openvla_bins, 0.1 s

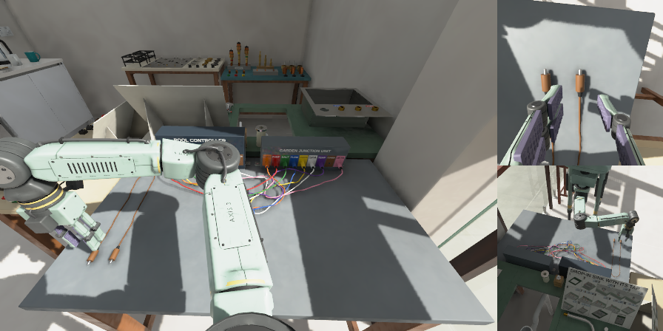R -417 190 483, 1 79 61, -100 4 -4, 46. Base. Camera 516, 0 -78 -63

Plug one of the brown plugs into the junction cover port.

128 132 131 128 128 128 57 128 128 128
